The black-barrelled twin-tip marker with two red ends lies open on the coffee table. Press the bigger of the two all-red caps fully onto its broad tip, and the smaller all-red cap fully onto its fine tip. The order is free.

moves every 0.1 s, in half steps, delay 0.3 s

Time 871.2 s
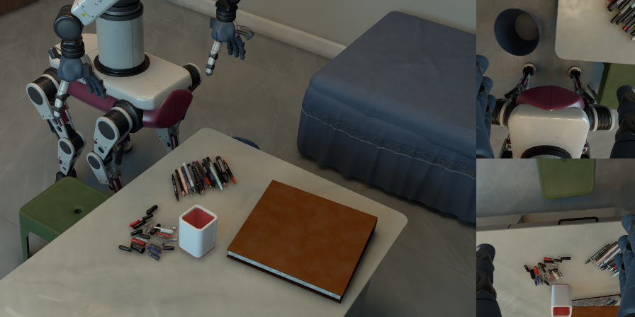C537 R413736616500600500555500583126t500425645i523574647m500574647r477574647e471624625 L510740691500600500445500416126t500576645i523426647m500426647r477426647e551632737

hold
R500508500e506514496 L500510500e508514499
R498524502502500502500e519540487 L498528502502500502500e522542496
R498540500e532568478 L498546502e533564490
R498550498504500504500e538586475 L500548500502500502500e533564488
R496550502506500506500e536584477 L500538498500500500500e529552488
R494540504506500506500e532570480 L502522498498500498500e525540490
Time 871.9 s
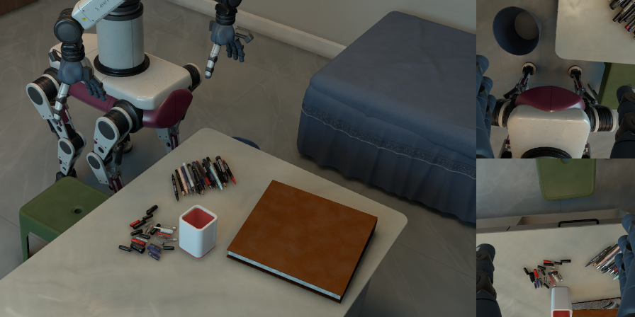C537 R413741616499600501555500583126t500425645i523574647m500574647r477574647e475632623 L510746691499600501445500416126t500576645i523426647m500426647r477426647e554640736

R496520504502500504500e519538489 L502506498498500496500e516520495
L502496498
hold
hold
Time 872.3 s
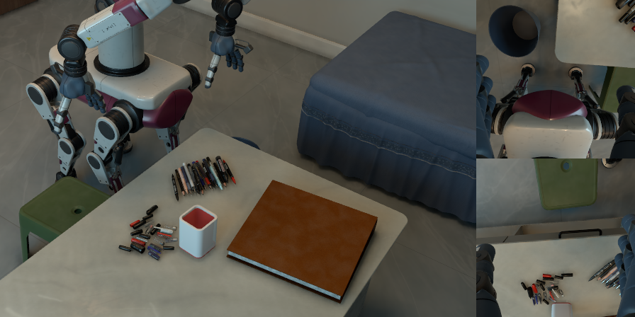C537 R412750616494600504555500583126t500425645i523574647m500574647r477574647e481647618 L510752691499600501445500417126t500576645i523426647m500426647r477426647e560648734

hold
hold
Li500498499r500498499
Li500491496r500491496
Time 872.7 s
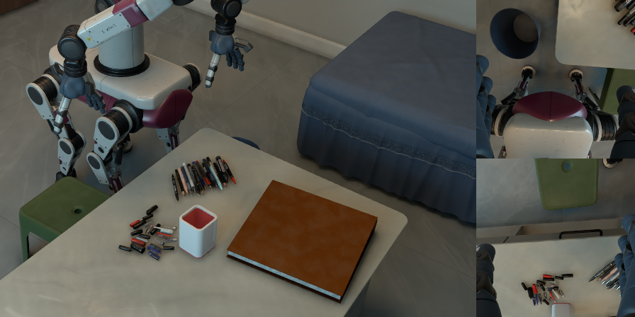C537 R412749616494600504555500583126t500425645i523574647m500574647r477574647e481647619 L510751691500600500445500416126t500576645i523426647m500426647r477426647e559648734

Li500483491r500483491
Li500481489r500481489
Li500481487r500481487
Li500486490r500486490
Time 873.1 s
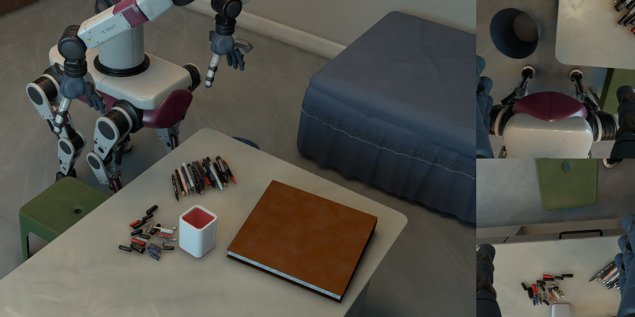C537 R412749616494600504555500583126t500425645i523574647m500574647r477574647e481647619 L510751691500600500445500416126t500576645i523421644m500426647r477421644e559648734

Li500492494r500492494
hold
hold
Ri500502499r500502499
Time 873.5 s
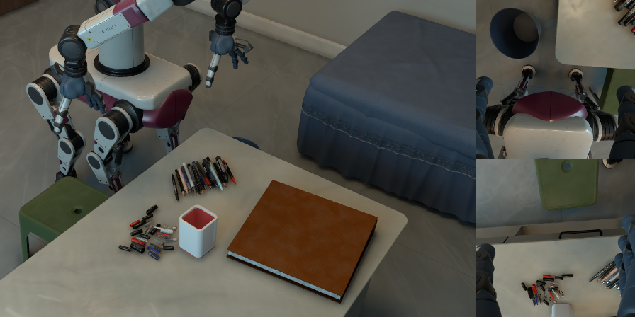C537 R412749616494600504555500583126t500425645i523574647m500574647r477574647e481647619 L510751691500600500445500416126t500576645i523399630m500426647r477399630e559648734

Ri500510496r500510496
Ri500517491r500517491
Ri500515492r500515492
Ri500516490r500516490
Ri500515489r500515489
Ri500510492r500510492
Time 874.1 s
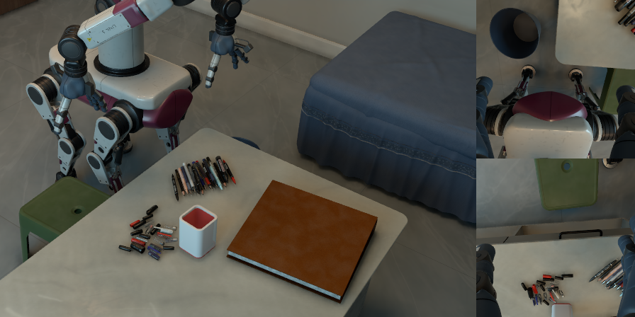C537 R412749616494600504555500583126t500425645i523583643m500574647r477583643e481647619 L510751691500600500445500416126t500576645i523397629m500426647r477397629e559648734

hold
hold
Ri500503497r500503497 Le511518509
Le527548520
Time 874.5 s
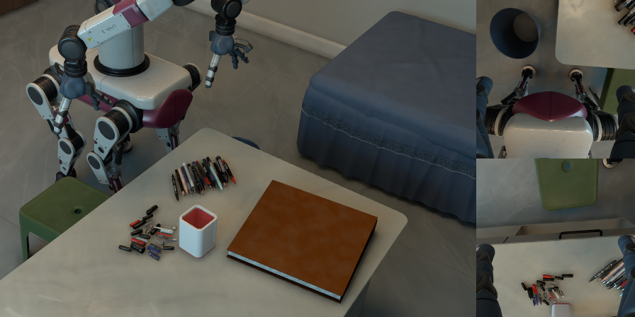C537 R412749616494600504555500583126t500424645i523600631m500574647r477601631e481647619 L510751691500600500445500416126t500576645i523397629m500426647r477397629e559648734

Le534574527
Le532584528
Le526586528
L500500500498500500500e518586527
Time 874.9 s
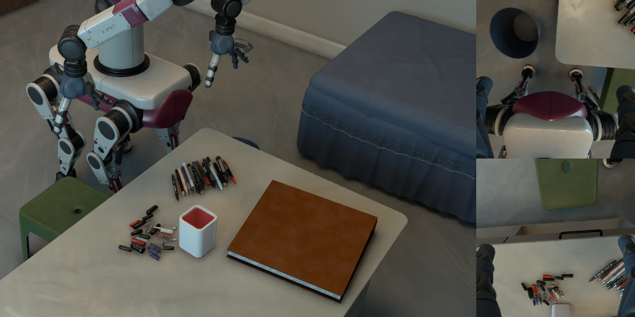C537 R412749616494600504555500583126t500424645i523601631m500574647r477601631e481647618 L510751691500600501445500417126t500576645i523397629m500426647r477397629e564657737

Rt500502500i500502498m500499500r500502498 Lt500498500m500502500e512586525
R504506494502494500500t500505500m500495500 L502504496500502498500t500495500m500505500e505564514
R509512489502486500500 L505508488500504498500m500505500
R517522481504476500500t500504500m500496500 L510516475498508496500t500496500m500504500
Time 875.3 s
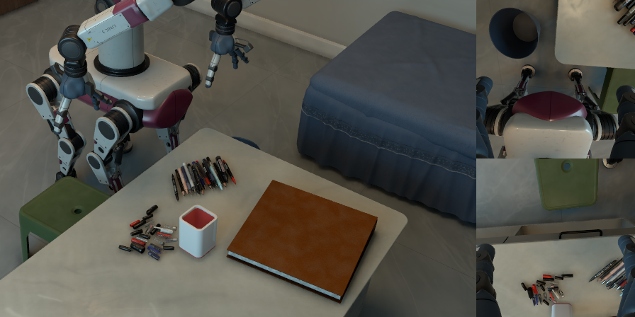C537 R412749616495600504555500583126t500425645i523601631m500574647r477601631e481647619 L510751691500600500445500417126t500575645i523397629m500426647r477397629e567671741

R524530476504468498500t500504500m500496500 L515526465498512494500t500496500m500504500
R528534470504464498500m500496500 L519532453498516494500m500504500
R528534468504462498500t500503500 L522534449498518494500t500497500
R530534470506462498500t500501500m500498500 L524534450499518492500t500499500m500503500
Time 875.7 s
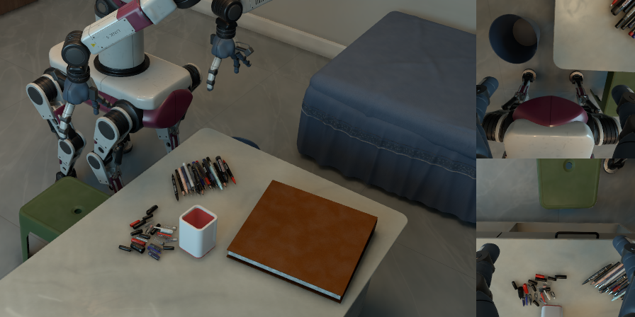C537 R414752614494600505544498590120t500430645i523600632m500568647r477600632e482649619 L512753687502600500441501419120t500570645i523397629m500432647r477397629e567679742

R530534470506462498500t500499500m500501500 L522534447499518492500t500501500m500500499
R528534472504462498500t500499500m500498500 L522534447499518492500t500499500m500502500
R528534470504462498500t500504501i500501499m500492501r500501499 L524534450498518494500t500499500m500499500
R528534470504462498500t500501500i500503498m500501500r500503498 L524534448498520494500t500498499
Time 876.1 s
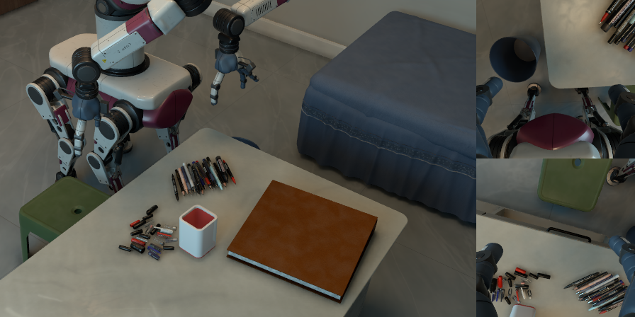C537 R420760607493599508518493598113t500433646i523600632m500564647r477600632e486654621 L517761677507600499432504427112t500567646i523397629m500437647r477397629e564681736

R530534470504462498500t500501499i500504496m500502499r500504496 L522536447499520492500
R530534472504462498500t500500499i500503497r500503497 L522536449497518492500
R528534470504462498500 L522534449497518492500
R528534470506462498500m500501500 L524534448499518492500
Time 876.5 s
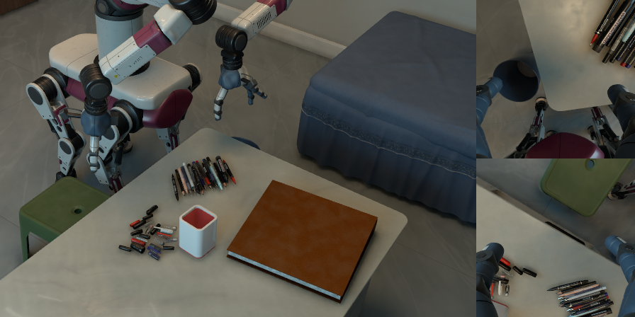C537 R427768600492599510487489599111t500434646i523601630m500563647r477601630e489662623 L522769664512599497421508439112t500565645i523397629m500436647r477397629e558685727

R528536470506464498500 L522534447499518492500
R530536470504464498500 L522536449498518494500
R528534472504462498500 L522534449496518494500
R528534470504462498500 L522532449497518492500
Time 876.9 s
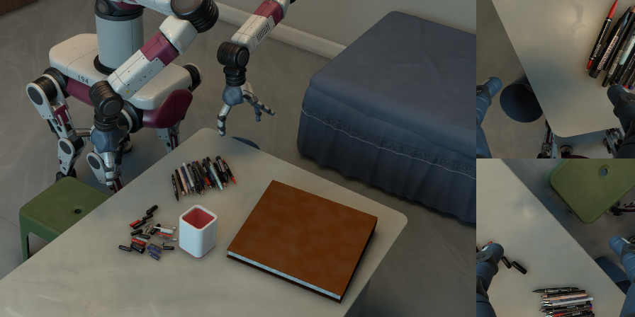C537 R433775594490599511460485590112t500434645i523603629m500564647r477603629e490668624 L527777653517598495414512450112t500565645i523397629m500436647r477397629e552688721

R528534470504462498500 L519532453499516492500
R526528476504468498500 L517526463498514494500
R519522481502476498500 L510516477498510496500
R511512489500486498500 L505506488
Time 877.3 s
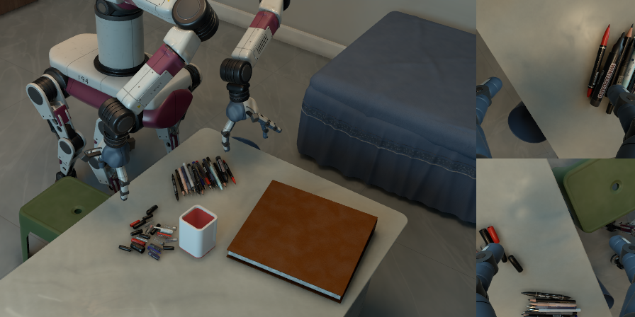C537 R439782589488599512439483578112t500435645i523603629m500564647r477603629e491673624 L531783644520598492410515460112t500565645i523397629m500436647r477397629e547692717

R504506496500494500500
L502502498
hold
L500500500
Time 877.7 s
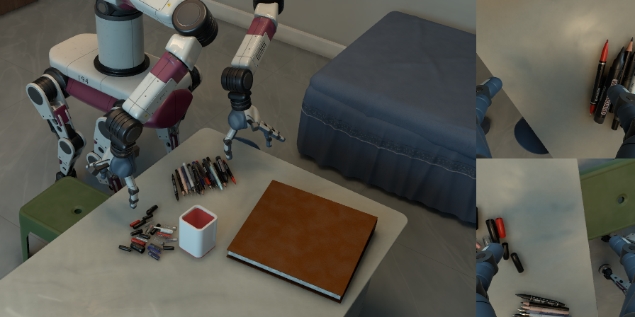C537 R442786585487598512428483567112t500435645i523603629m500564647r477603629e490678624 L533786639522597490408517465112t500565645i523397629m500436647r477397629e542695713

R502506500 L500508502
R510532499 L502532504
R516554499 L502554504
R516556499 L502556504
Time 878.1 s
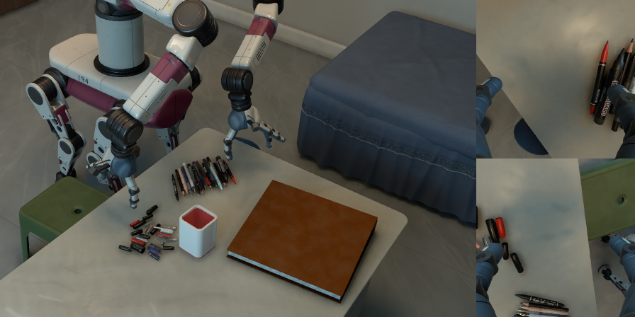C537 R442786585487598512428482567112t500435645i523603629m500564647r477603629e491678625 L533786639522597490408517465112t500565645i523397629m500436647r477397629e542695713

R512544499 L500544504
R506530500 L500530502
R500520500 L500520502
R494510496 L498512506
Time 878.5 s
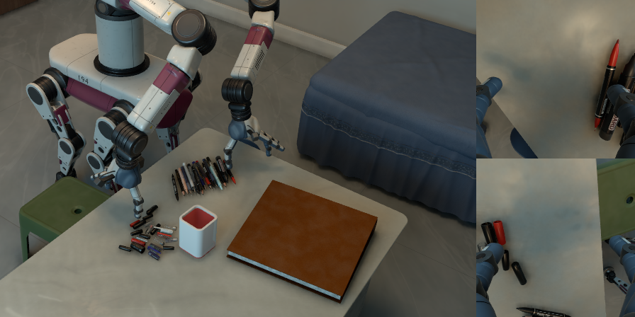C537 R445796585486598512428482567112t500435645i523603629m500564647r477603629e490684625 L534796640522597490408517465112t500565645i523397629m500436647r477397629e539701713

R490506493 L497506512
R488506493 L499508514
R488506495 L503508514t500500501
R488508497 L505508514
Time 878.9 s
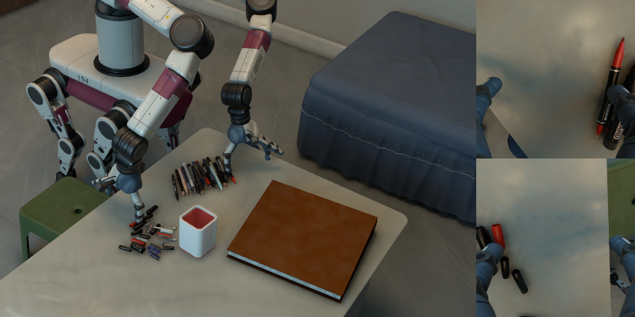C537 R445799585487599511428483567112t500434645i523603629m500564647r477603629e488688624 L533800641522597490408517465112t500566644i523397629m500436647r477397629e538703714

R488508501 L511508513
R485506507 L521508514t500496502
R483502513 L531508516t500494502
R481500519 L537506517t500492502
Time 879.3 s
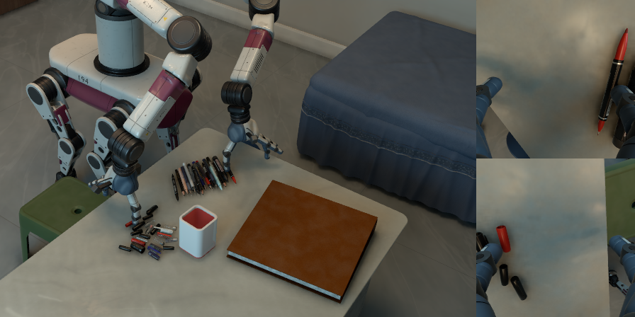C537 R443800584487599511428483567113t500433645i523603629m500564647r477603629e487689623 L533800643521597489408516465116t500569644i523397629m500436647r477397629e539703715

R478500522 L539506515t500491503
R480500523 L539506515t500491503
R482500521 L535506513t500490503
R487500515 L529506512
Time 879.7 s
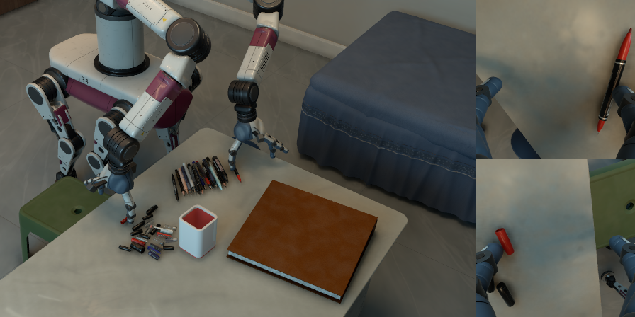C537 R439801587487598511428482567113t500434645i523603629m500564647r477603629e487689622 L539800646520597489408515465117t500570644i523397629m500436647r477397629e543703718

R489498511 L521504510t500491502
R496490504 L514496505t500492502
R500480500t500507500m500494500 L504482500t500495500m500506500
R502470498t500513500m500488500 L498470498t500492499m500512500
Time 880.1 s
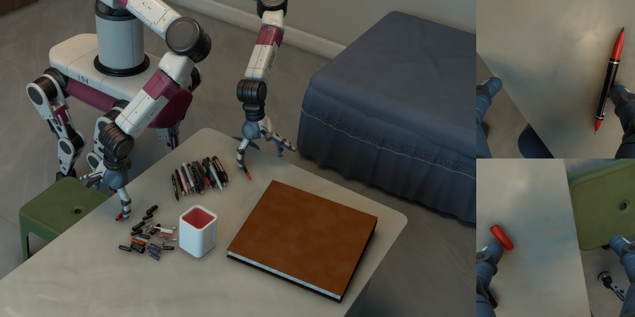C537 R435801591487598511428482567113t500434645i523603629m500564647r477603629e487689622 L545801648520597489408516465110t500564646i523397629m500436647r477397629e546702721

R502468498m500488500 L496468498500500500500m500512500
R504480496500502498500t500508500m500488500 L494478496502500502500t500494499m500512500
R504494494t500505500m500488498 L492492495t500495499m500512498
R507502492498502498500t500505500m500488494 L490502493502500502500t500495500m500512494
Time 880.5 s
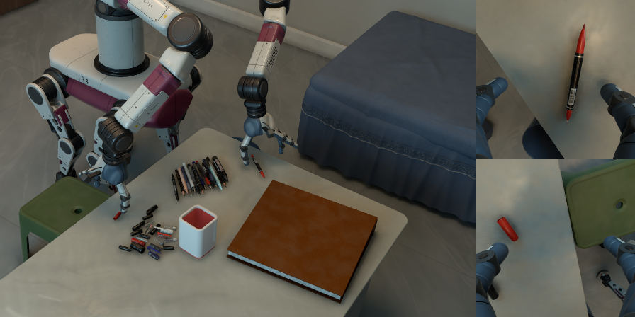C537 R435796591487598511428483567096t500442645i523603629m500556647r477603629e488686622 L545797648522597490408517465095t500557646i523397629m500444647r477397629e547700721

R509502493t500506500m500487488 L490504493502500504500t500493500m500513488
R506502494t500509498m500488486 L492502493502500504500t500492497m500512486
R507502492498502498500t500509495m500490490 L492502493502500504500t500491494m500510490
R507504492t500510492m500490496 L492502493502502504500t500491491m500510495
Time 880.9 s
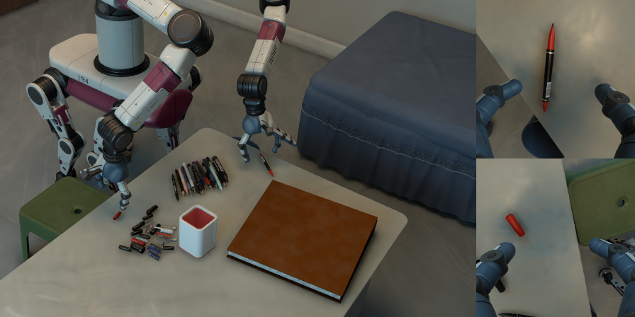C537 R437795590488599511428484568071t500449645i523603629m500538640r477603629e488684622 L543795647520598491408515465070t500550645i523397629m500462640r477397629e547699719

R509504493498502498500t500509489m500491499 L490502493t500491488m500509499
R506504494498502500500t500512488m500494500 L490502493502500502500t500489489m500505500
R507502492498502498500t500510491m500495499 L492504493504500504500t500491492m500505500
R509502493498502498500t500508496m500496500 L492504493t500493496m500505500
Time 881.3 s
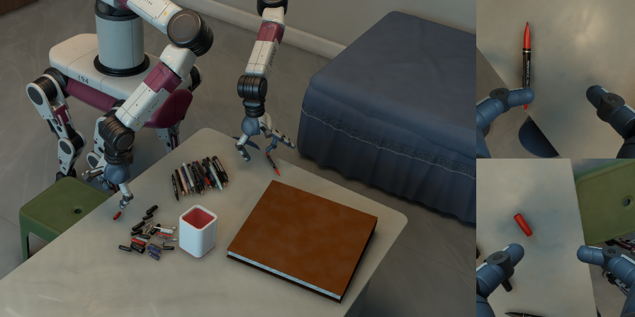C537 R438795588490599510429486569049t500460639i523603629m500526631r477603629e488684622 L542795646517598492407514466048t500540639i523397629m500474631r477397629e546699719

R509502493498502498500t500506499 L490504493502500504500t500494499m500504500
R509504493t500505500m500498500 L490502493t500495501
R507504492498502498500 L492502493502500502500t500497501
R506502494498502498500t500504499i500498502m500497498r500498502 L492502493504500504500t500496499i500501501m500503498r500501501
